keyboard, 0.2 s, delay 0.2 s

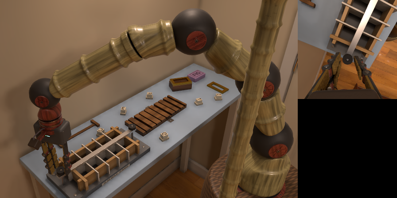R -265 730 687, 0 100 0, 96 0 -29, 37. Camera 834, 1 56 83, 100 -2 0

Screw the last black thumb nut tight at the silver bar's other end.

> f1 q25
